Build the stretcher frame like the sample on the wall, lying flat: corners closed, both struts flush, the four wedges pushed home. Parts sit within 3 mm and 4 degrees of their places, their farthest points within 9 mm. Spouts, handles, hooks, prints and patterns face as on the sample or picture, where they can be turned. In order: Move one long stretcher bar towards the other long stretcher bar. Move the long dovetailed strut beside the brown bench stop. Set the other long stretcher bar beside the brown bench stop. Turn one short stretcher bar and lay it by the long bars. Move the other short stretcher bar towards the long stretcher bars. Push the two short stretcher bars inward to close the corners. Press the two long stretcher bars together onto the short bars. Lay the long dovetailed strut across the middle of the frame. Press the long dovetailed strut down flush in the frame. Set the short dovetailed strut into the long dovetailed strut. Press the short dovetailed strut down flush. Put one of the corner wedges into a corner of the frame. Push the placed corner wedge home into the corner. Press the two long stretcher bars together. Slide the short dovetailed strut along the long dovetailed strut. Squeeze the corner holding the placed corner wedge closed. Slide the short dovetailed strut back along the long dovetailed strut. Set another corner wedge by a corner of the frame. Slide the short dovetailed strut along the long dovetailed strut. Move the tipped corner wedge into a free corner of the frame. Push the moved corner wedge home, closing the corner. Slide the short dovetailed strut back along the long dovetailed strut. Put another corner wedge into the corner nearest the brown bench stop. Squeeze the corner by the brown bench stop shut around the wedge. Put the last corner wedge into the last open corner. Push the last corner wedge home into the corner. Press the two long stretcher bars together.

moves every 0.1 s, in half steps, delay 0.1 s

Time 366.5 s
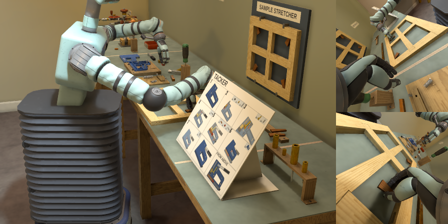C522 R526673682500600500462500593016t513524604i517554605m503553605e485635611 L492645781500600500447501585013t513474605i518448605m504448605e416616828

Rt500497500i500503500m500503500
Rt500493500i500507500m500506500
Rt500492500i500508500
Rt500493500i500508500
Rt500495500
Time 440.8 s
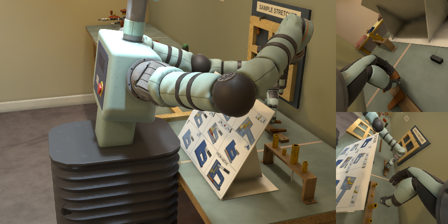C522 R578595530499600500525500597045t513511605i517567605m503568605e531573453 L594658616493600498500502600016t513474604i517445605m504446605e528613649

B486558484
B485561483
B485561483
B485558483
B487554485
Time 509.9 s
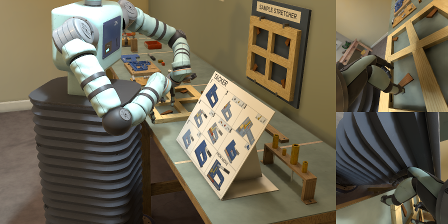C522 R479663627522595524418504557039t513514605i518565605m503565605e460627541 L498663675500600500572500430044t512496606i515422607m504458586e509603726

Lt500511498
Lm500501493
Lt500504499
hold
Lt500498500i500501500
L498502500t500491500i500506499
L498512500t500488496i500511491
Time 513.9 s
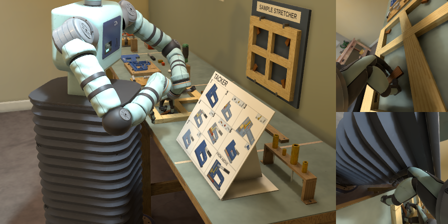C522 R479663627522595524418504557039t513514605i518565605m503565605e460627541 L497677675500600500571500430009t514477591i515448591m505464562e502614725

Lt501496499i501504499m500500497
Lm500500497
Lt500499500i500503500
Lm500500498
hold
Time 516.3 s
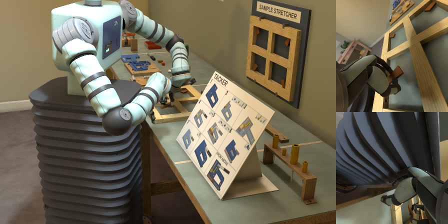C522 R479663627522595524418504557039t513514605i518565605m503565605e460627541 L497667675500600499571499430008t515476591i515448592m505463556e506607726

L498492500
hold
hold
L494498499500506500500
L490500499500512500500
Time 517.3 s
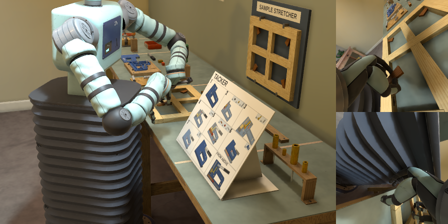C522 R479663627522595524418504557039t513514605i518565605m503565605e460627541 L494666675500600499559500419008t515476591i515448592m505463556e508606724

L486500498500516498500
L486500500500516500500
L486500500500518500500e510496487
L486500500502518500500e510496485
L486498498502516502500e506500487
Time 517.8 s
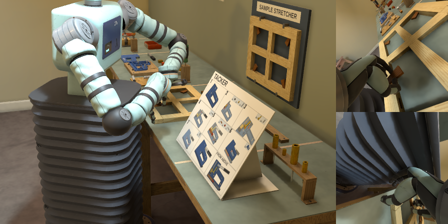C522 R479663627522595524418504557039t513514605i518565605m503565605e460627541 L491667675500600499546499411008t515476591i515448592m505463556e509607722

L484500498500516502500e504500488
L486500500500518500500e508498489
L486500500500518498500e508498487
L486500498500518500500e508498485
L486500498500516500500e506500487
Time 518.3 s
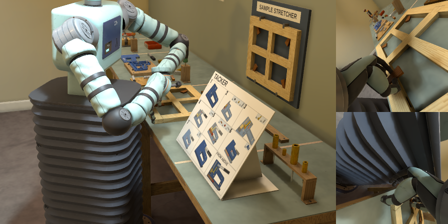C522 R479663627522595524418504557039t513514605i518565605m503565605e459627541 L487667675500600500529500404008t515476591i515448592m505463556e511606718

L486500500500516500500e504502488
L488500500500514500500e506500489
L490500499500512500500e506498489
L492498499e505498493
L496496501500502500500
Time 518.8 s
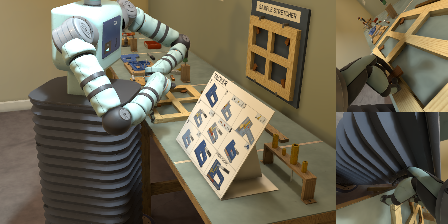C522 R479663627522595524418504557039t513514605i518565605m503565605e459627541 L484668674500600500516500401008t515476591i515448592m505463556e513606714

hold
hold
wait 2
L498506498500502500500
L498514498
L498514500
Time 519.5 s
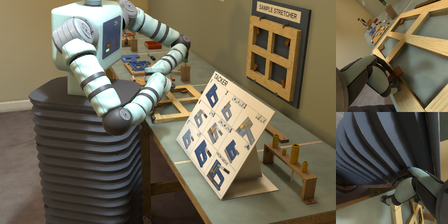C522 R479663627522595524418504557039t513514605i518565605m503565605e460627541 L484669675500600500515500401008t515476591i515448592m505463556e513607714

L498510500t500499500
Lt500499500i500501500
Lt500501500i500499500
Lt500501500i500498500
Lt500502500i500498500
Lt500503500i500497500
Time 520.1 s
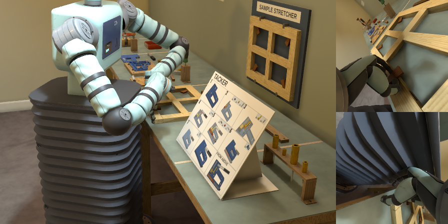C522 R479663627522595524418504557039t513514605i518565605m503565605e460627541 L484671674500600500515500401009t515477591i515447592m505463556e511608714

Lt499506501i499492500m500500501
Lt499505500i498490500m500500503
Lm500500504
Lt500501499i499494499m500500504
Lm500500503
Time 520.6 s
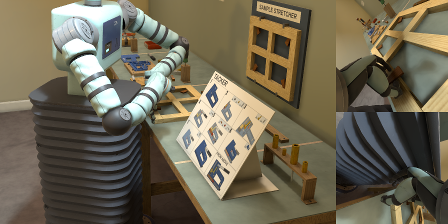C522 R479663627522595524418504557039t513514605i518565605m503565605e459627541 L484671674500600500515500401020t514483591i514437592m505464560e511608714

Li500499500
Li500503500
hold
Li500503500
hold
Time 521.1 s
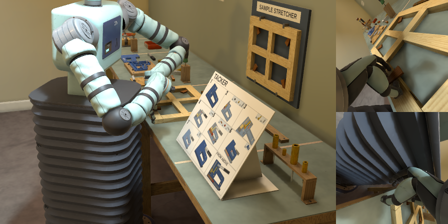C522 R479663627522595524418504557039t513514605i518565605m503565605e460627541 L484671674500600500515500401020t514483590i514438591m505464562e511609714

L498496500
L498486500
L498472502
L498460502
L500452500
L500454500
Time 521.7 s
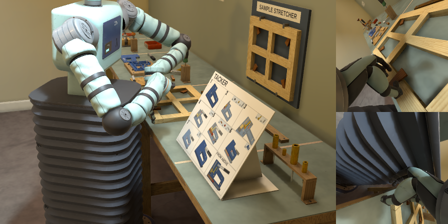C522 R479663627522595524418504557039t513514605i518565605m503565605e460627541 L484667675500600500515500401019t514483590i514439591m505464562e514604713

L498464500
L496480499
L498492500
hold
hold
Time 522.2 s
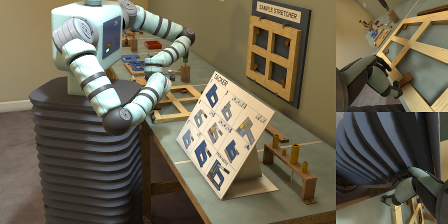C522 R479663627522595524418504557039t513514605i518565605m503565605e459627541 L484659674500600500515500401019t514483590i514439591m505464562e518598712

hold
Lt500501503i500497505m500500504
Lt500508511i500489512m499498518
Lt500519514i501479513m498481536
Lt499525509i503477507m498454537
Lt500519503i504486501m499454524
Lt499509499i503494499m500466508
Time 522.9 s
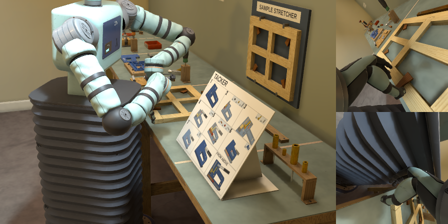C522 R479663627522595524418504557039t513514605i518565605m503565605e460627541 L484659674500600500515500401045t514495603i514421605m504456590e518598712

Lt499504499m500483500
Li501499500
hold
Li500502501m501500500
L500500500t500496501i500505501m500505500
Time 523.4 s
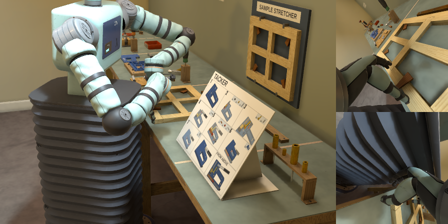C522 R479663627522595524418504557039t513514605i518565605m503565605e460627541 L484659674500600500515500401081t513510603i518411604m503411605e518598712

L504504501t500495501i500505501m500506500
L508506501502500502500t500492501i500506500m500510500
L510506501t500493500i500505500m500505500e493508509
L508506501502500502500t500490500i500510500m500509500
L508506501t500493500i500504500m500503500
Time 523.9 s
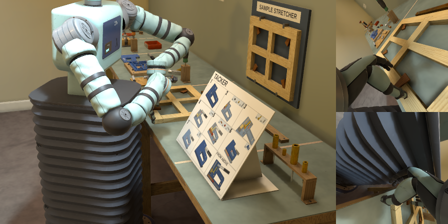C522 R479663627522595524418504557039t513514605i518565605m503565605e459627541 L486661675498600501515501401069t513501604i517420605m503420605e517599713

L508506501502498502500i500504500m500503500
L508506501t500497500i500502500m500502500
L506510501t500493500i500507500m500508500
L502516500t500488500i500512500m500512500
L500520500500500500500i500511500m500512500
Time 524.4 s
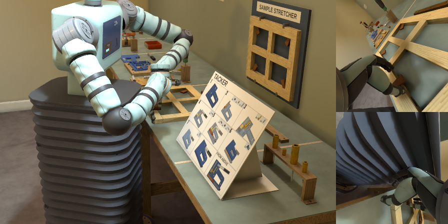C522 R479663627522595524418504557039t513514605i518565605m503565605e459627541 L489663675496600502516502401055t513494604i517427605m503426605e516600714

L500522500t500496500i500502500m500501500
L498516500t500501500i500502500m500502500
Lt500501500
Lt500496499i500505499m500504499
L498498500t500498500i500502500m500502500
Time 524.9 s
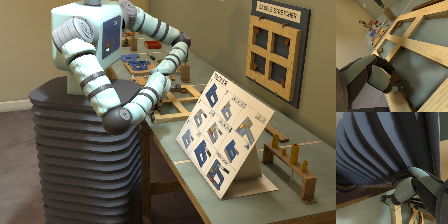C522 R479663627522595524418504557039t513514605i518565605m503565605e459627541 L489668675496600502516503401038t513486605i517437605m504436605e514604715

Lt500498500i500502500
Lt500499500m500502500
L498498500t500497500i500502500m500501500
Lt500493499i500504499m500502499
L500498500t500499500i500501500m500501500
Li500499500
L498498500
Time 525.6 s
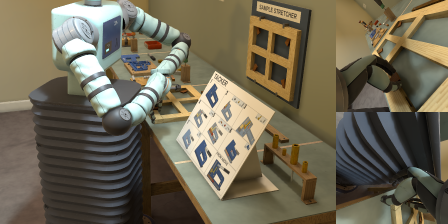C522 R479663627522595524418504557039t513514605i518565605m503565605e459627541 L489668675496600502516502401027t513480604i517442605m504439605e513604715

hold
Lt500496500i500504500m500505500
hold
Li500504500m500505500
Lt500496500i500504500m500505500
Li500504500m500505500
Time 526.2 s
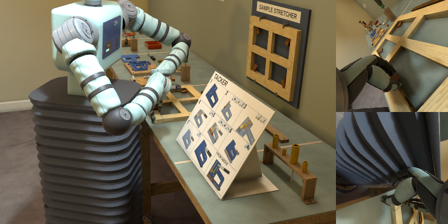C522 R479663627522595524418504557039t513514605i518565605m503565605e459627541 L489668675496600502516502401022t513478604i517444605m504444605e513604715

Lt500501500i500499500m500505500
Lt500495499i500503499m500501499
Lt501486496i500508497m500502498
Lt502478493i500513496m500504497
Lm500506498
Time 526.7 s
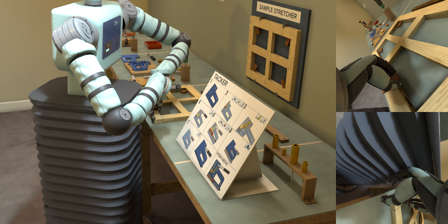C522 R479663627522595524418504557039t513514605i518565605m503565605e459627541 L489668675496600502516502401019t513477604i517446605m503447605e513604715

Lt502480493i499513496m500507498
hold
hold
Li500514495
hold
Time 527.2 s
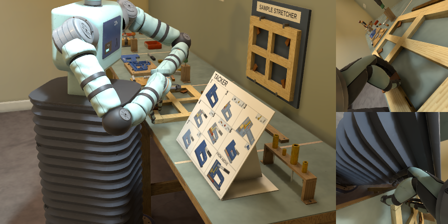C522 R479663627522595524418504557039t513514605i518565605m503565605e459627541 L489668675496600502516502401017t513475604i517446605m503447605e513604715

hold
L498496500501500496500
L498494500501500492500
L496494499502500488500
L496496499502500486500
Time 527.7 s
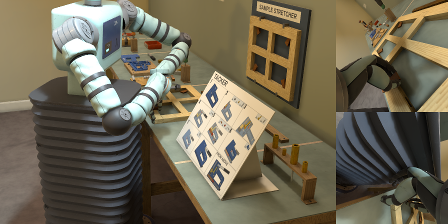C522 R479663627522595524418504557039t513514605i518565605m503565605e459627541 L489668675498600502516502401017t513476604i518446605m503447605e514604714

L498496500501500490500
hold
hold
L498496500
L498488500
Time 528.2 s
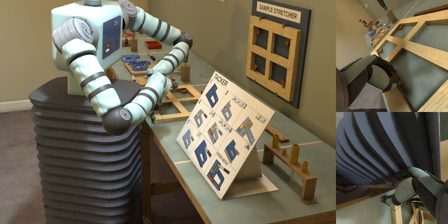C522 R479663627522595524418504557039t513514605i518565605m503565605e459627541 L489668675506600503516502401017t513476604i518446605m503447605e515603712

L498476500
L498462500502500498500
L498452500e519466493
L498454500
L498466502
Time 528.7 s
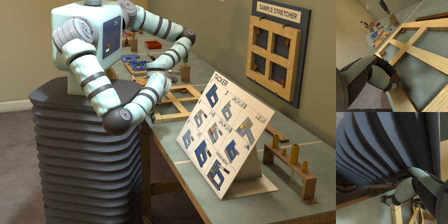C522 R479663627522595524418504557039t513514605i518565605m503565605e459627541 L489660675507600504516503401017t513476604i518446605m503447605e518597710

L498480502
L498492500
hold
hold
L502502498500494502500
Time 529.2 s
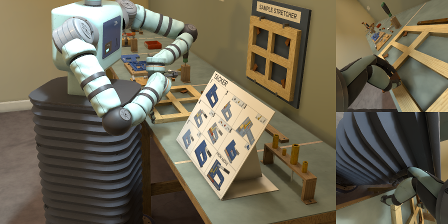C522 R479663627522595524418504557039t513514605i518565605m503565605e459627541 L489656675507600504516503401017t513476604i518446605m503447605e520594709

L508504499500486502500
L514508500498476502500
L518510499498468502500
L521512497498464502500
R499498504 L523514497498464502500
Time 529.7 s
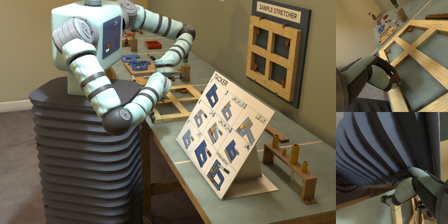C522 R479663627522595524418504557039t513514605i518565605m503565605e459627541 L493658675504600504536503407017t513476604i518446605m503447605e518595714

R503496521 L520514499498464502500
R508492542 L520512499498464502500
R513490565 L520512499498466502500e485514520
R517488579 L520512499498468502500
R512490569500502498500 L514508500498474502500
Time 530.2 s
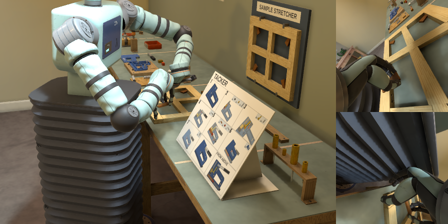C522 R482662638522595524418504557039t513514605i518565605m503565605e465628549 L499663674500600503565503424017t513476604i518446605m503447605e515597720

R507492548 L508502499498484500500
R503494523 L502500498500492500500
Lt501481493
hold
L498496498
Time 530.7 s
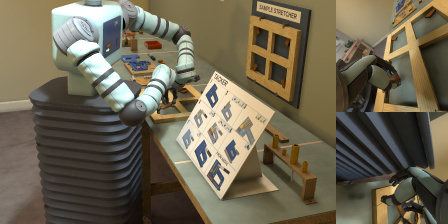C522 R484661647523595523419505558039t513514605i518565605m503565605e470628559 L501664674499600503573503432017t513476604i518446605m503447605e513598722

hold
hold
R496514497e486512502 L498510498m501508497
R492528497 L498522498500500502500
R492532497 L496524497
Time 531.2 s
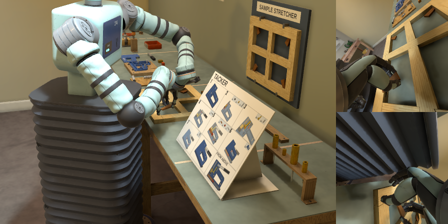C522 R483664647522595524419505558039t513514605i518565605m503565605e468629559 L501666674498600503573503432017t513476604i518446605m504447605e513599722

R494532497500500500500 L496522499498500502500
R496528497 L498518500
R496522499 L498516500
R498512500
L498500500
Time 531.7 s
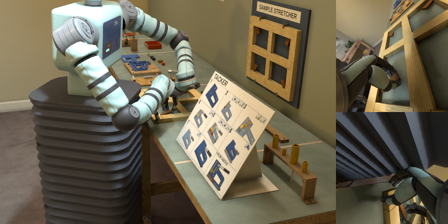C522 R482672647522595524419505558039t513514605i518565605m503565605e464632559 L501672674497600502573503432017t513476604i518446605m504447605e511604722

hold
hold
R498498498 L497498493502500502500
L494498489
L491496491
L491496495
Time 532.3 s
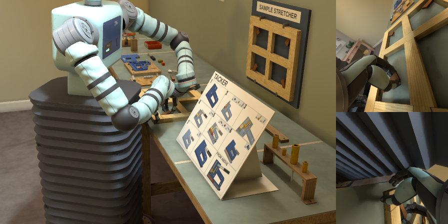C522 R483672647522595524419505558039t513514605i518565605m503565605e464632559 L500672673496600502573505432017t513476604i518446605m504447605e511605720

hold
L494496499
hold
L494496497
L494494497
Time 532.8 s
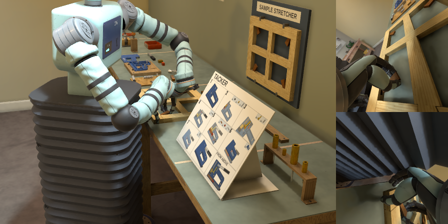C522 R483672647522595523419505558039t513514605i518565605m503565605e464632559 L499672672496600502573505432017t513476604i518446605m504447605e511605720

L494494497
hold
L496496499
L494494499t503480494
hold
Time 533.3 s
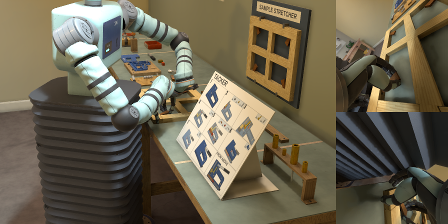C522 R483672646522595524419505558039t513514605i518565605m503565605e464632559 L498672672496600502573505432017t513476604i518446605m504447605e511605720

L497498495
L499500494
hold
hold
hold
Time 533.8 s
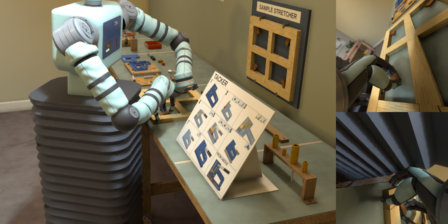C522 R483672647522595524419505558039t513514605i518565605m503565605e464632559 L498672671496600502573505432018t513477605i518446605m504447605e512605719

Lt501489497i499507498m500504498
Lt500499500i500501500m500501500
Lt500501500i500499500m500499500
Lt500501500i500498500m500498500
Lt500502500i500498500m500498500
Lt500502500i500497500m500497500
Lt500505500i500495500m500494500
Li500496500
Lt500503500
Lt500501500
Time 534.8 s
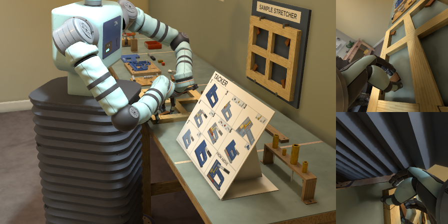C522 R483672646522595524419505558039t513514605i518565605m503565605e464632559 L498672671496600502573505432029t513482605i518440605m504440605e512605719

hold
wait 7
L498484500i500499500m499499500
L500474500500500502500t500498500i500501500m499501500
L506476503495500503500t500494499i500502500m500502500
L513484506492500503500t500497500
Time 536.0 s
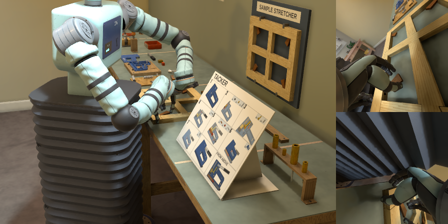C522 R483672646522595524419505558039t513514605i518565605m503565605e464632559 L498669671495600502573505432031t513482605i518439605m503439605e512603720

L517492509491500505500t500497500
L517496509491502505500t500492498i500505499m500503499
L517494507489502504500t499496500i500504500m500505500
L515494506489500504500t499497500i500504500m500505500
L515496506491500505500t500499501i500503501m500504501
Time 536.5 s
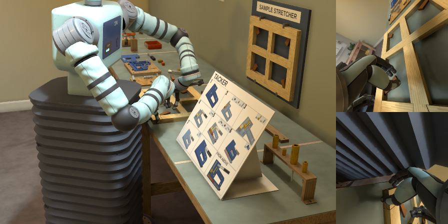C522 R483672647522595524419505558039t513514605i518565605m503565605e464632559 L503667673490599492572502431018t513475604i518444605m504444605e511601725

L513496506492502503500t501500500i499500500m500501500
L506496503t501493498i500504499m500503499
Lt500499500i500502500m500502500
Lt500494499i500505499m500503499
Lt501489496i500508497m500504498
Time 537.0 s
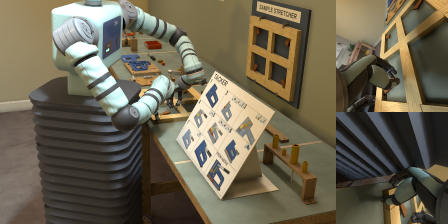C522 R483672647522595523419505558039t513514605i518565605m503565605e464632559 L506667674488598487572500431011t513472604i518448605m504448605e509601727

Lt499502500i500499500m500499500
Lt499506502m500498501
L498500500
R498496502 L498508500t500504501
R500496502 L498516500500498502500e490520497
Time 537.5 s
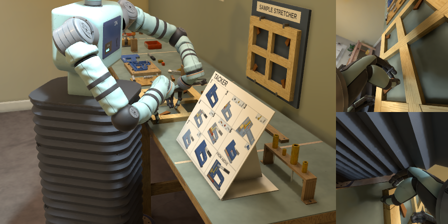C522 R483672647522595524419505558039t513514605i518565605m503565605e464632559 L506667674488599487572500431013t512473605i518448605m504448605e509601727

R500498500 L496520499
L496520497500500500500
L493510493
R498498500 L488500488
R503498505 L486498486
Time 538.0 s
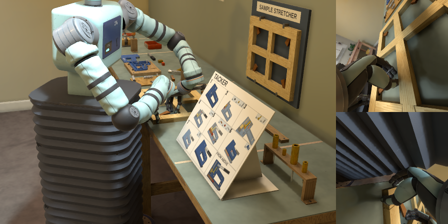C522 R483672647522595523419505558039t513514605i518565605m503565605e464632560 L505672673488598487572500431013t513474604i518448605m504448605e507605726

R507496507 L488496488
R505496507 L489496490m499500500
Rm499497500 Lm499500500
Rt498502500i500499500m498499500
Rt498508499i500496500m498498500
Rt499515498i500492499m498495500
